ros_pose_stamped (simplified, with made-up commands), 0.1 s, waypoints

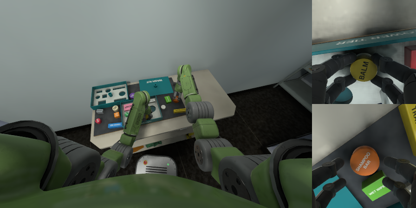R 631 -138 85, 0 0 -100, -97 25 0, 59, tips 18 -38 147, 18 38 146, -18 38 146, -18 -38 146. L 435 108 51, 1 0 -100, -13 99 0, 20, tips 19 17 146, 18 -19 146, -18 -19 146, -18 18 146. Base. Camera 103 5 788, 52 4 -85, 7 -100 0
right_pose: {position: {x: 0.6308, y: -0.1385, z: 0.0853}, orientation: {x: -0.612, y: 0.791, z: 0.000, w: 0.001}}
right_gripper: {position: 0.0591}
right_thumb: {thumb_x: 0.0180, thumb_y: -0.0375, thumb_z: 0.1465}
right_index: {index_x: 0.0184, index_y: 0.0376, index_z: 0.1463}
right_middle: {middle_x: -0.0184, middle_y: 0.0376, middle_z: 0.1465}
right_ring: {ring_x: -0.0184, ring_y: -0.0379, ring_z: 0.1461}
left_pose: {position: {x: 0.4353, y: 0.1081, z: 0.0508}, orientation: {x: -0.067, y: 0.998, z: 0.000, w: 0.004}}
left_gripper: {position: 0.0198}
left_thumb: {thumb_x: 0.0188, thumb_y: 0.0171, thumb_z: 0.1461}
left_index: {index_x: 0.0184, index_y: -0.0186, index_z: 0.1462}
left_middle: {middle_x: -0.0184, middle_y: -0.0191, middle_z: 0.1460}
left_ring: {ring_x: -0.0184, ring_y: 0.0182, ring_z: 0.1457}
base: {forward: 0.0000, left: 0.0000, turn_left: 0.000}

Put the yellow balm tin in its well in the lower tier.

right_pose: {position: {x: 0.6307, y: -0.1384, z: 0.0860}, orientation: {x: -0.611, y: 0.792, z: -0.002, w: 0.002}}
right_gripper: {position: 0.0596}
right_thumb: {thumb_x: 0.0180, thumb_y: -0.0377, thumb_z: 0.1466}
right_index: {index_x: 0.0184, index_y: 0.0382, index_z: 0.1462}
right_middle: {middle_x: -0.0184, middle_y: 0.0373, middle_z: 0.1464}
right_ring: {ring_x: -0.0184, ring_y: -0.0382, ring_z: 0.1461}
left_pose: {position: {x: 0.4353, y: 0.1087, z: 0.0492}, orientation: {x: -0.067, y: 0.998, z: 0.000, w: 0.001}}
left_gripper: {position: 0.0052}
left_thumb: {thumb_x: 0.0175, thumb_y: 0.0061, thumb_z: 0.1425}
left_index: {index_x: 0.0194, index_y: -0.0036, index_z: 0.1410}
left_middle: {middle_x: -0.0174, middle_y: -0.0046, middle_z: 0.1407}
left_ring: {ring_x: -0.0174, ring_y: 0.0043, ring_z: 0.1407}
base: {forward: -0.0001, left: -0.0001, turn_left: -0.001}
